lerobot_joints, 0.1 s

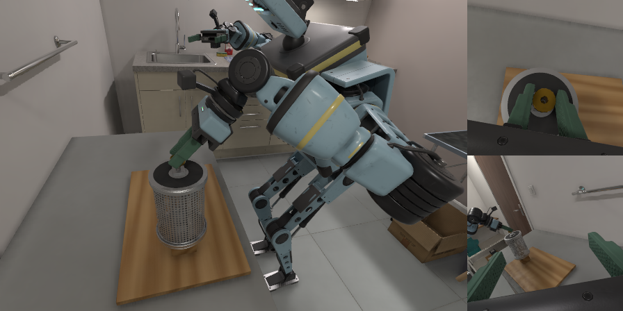R joints 105 114 -54 142 -14 22 -49, 372 -272 422, 65 76 -7, 75 -65 -9, 110. L joints 104 71 -51 120 -108 81 37, 544 352 281, 64 -9 -76, -14 -99 0, 29. Torso joints 363. Base. Camera 570 761 533, -28 -81 -52, -95 29 7
{"right_j1.pos": 105.5, "right_j2.pos": 114.0, "right_j3.pos": -54.0, "right_j4.pos": 142.4, "right_j5.pos": -13.6, "right_j6.pos": 21.7, "right_j7.pos": -48.8, "right_grip.pos": 100, "left_j1.pos": 103.5, "left_j2.pos": 71.3, "left_j3.pos": -50.6, "left_j4.pos": 119.8, "left_j5.pos": -107.6, "left_j6.pos": 80.9, "left_j7.pos": 37.0, "left_grip.pos": 26, "t1.pos": 363.4, "forward.pos": 0.0, "left.pos": 0.0, "turn_left.pos": 0.0}

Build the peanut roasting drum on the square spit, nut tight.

{"right_j1.pos": 105.5, "right_j2.pos": 114.0, "right_j3.pos": -54.0, "right_j4.pos": 142.4, "right_j5.pos": -13.6, "right_j6.pos": 21.7, "right_j7.pos": -48.8, "right_grip.pos": 100, "left_j1.pos": 103.0, "left_j2.pos": 71.4, "left_j3.pos": -50.8, "left_j4.pos": 119.9, "left_j5.pos": -107.6, "left_j6.pos": 80.7, "left_j7.pos": 37.3, "left_grip.pos": 14, "t1.pos": 363.4, "forward.pos": 0.0, "left.pos": -0.1, "turn_left.pos": 0.0}
